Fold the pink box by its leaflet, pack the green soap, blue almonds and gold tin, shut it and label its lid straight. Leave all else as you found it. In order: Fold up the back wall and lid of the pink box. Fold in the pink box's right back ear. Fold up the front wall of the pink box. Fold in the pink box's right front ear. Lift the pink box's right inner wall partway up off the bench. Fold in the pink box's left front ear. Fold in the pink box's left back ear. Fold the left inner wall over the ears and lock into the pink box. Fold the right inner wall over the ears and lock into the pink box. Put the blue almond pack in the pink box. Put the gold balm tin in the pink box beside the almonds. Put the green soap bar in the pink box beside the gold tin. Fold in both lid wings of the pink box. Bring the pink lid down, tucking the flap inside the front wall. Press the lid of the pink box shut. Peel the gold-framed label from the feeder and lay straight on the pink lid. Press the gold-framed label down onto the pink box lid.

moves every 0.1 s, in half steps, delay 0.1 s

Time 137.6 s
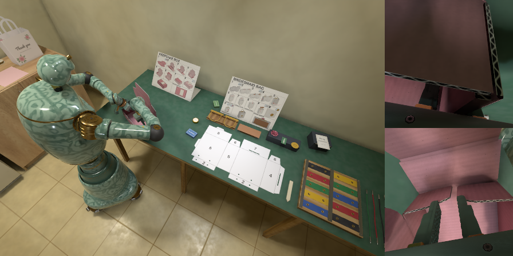C552 R426768468508599508424511436025e458709403 L394779516544582537437499578022e313723539

hold
L501500498
hold
hold
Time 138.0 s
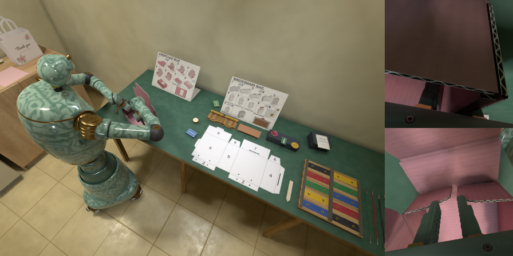C552 R426768468508599508424511436025e458709402 L394778516544582537437499578022e313723538

L498504503500500500494
L497508505500500500491
L497512505
L498520503
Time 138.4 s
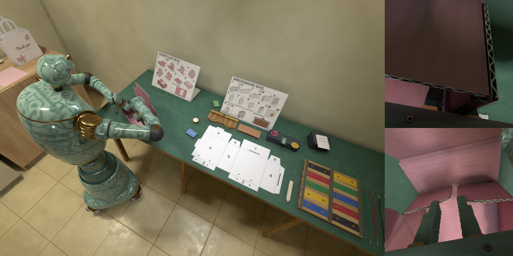C552 R426768468508599508424511436025e458708403 L394779516544582537437499578014e313723539

L498526503
L498532503500500500486
L498532503
hold
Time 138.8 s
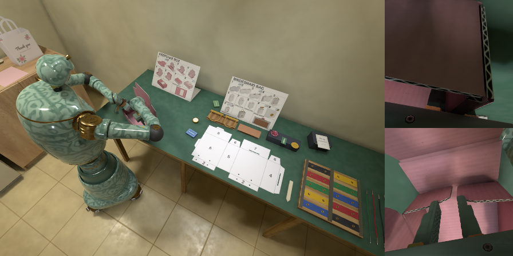C552 R426768468509599508424512436025e458709403 L393779517543582536437499577009e312723538

hold
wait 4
R500500500497510505503 L499526502501500498504
R500484500497520508508 L500522500
R501454498499532509500 L500516500500500500500
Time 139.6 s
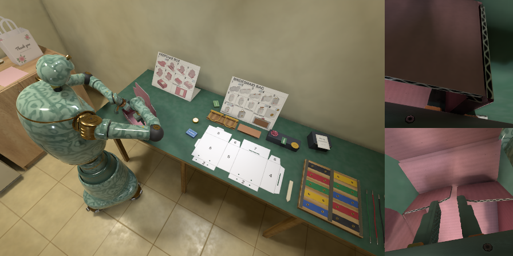C552 R426768468508599508424511437025e459708403 L393779517543582536437499577009e312723539

R502428497501544513506 L500510500
R510420485500552514500
R518428469500554514506
R530452453500554514500
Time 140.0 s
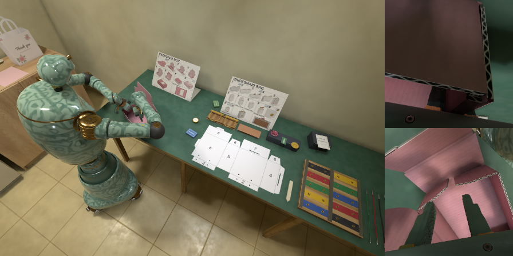C552 R426757467502600506408504460039e461699400 L393779517543582536437499577009e312724539

R543476440500556514506
R552490434500554514500
R555496433500554514506
R558500432500554514500
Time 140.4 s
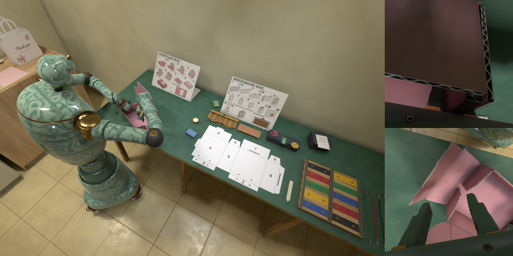C552 R436747454493599508400493506051e460693381 L393779517543582536437499577009e312724539

R555508436500552514505
R547532445501552513500
R538558456501552513506
R531578463501550513500
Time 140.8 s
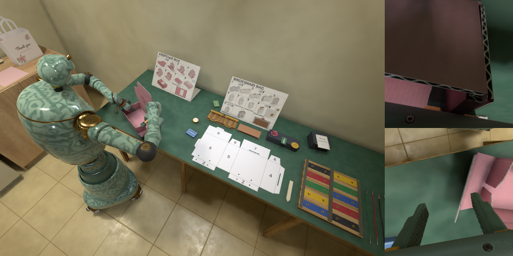C552 R447750440487598514413482546062e454691361 L393779517543582536437499577009e312723539

R527588470501548510500
R515574484494536501500
R500552500487522494500
R488532516490512494500
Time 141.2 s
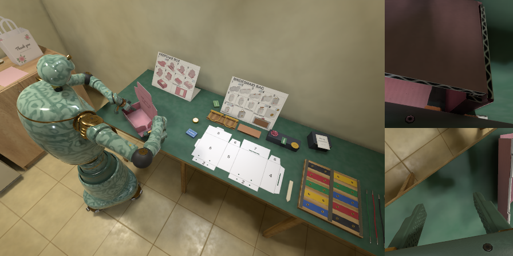C552 R453767433486598517435478573068e451693356 L393779517543582536437499577009e312723539

R479516525498504499500
R474504529512500510500
R473498535523498520500
R471496538526498522500
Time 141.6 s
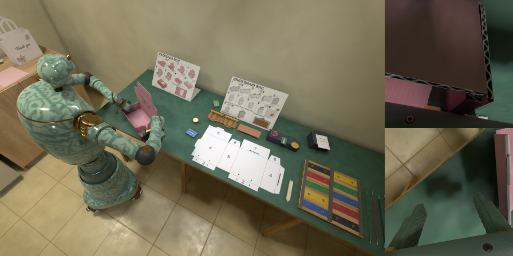C552 R449772437488598515439480576068e453696360 L393779517543582536437499577009e312723539

R466492542528500523500
R464488546530500524500
R464486546528500523500
R463488547528500523503
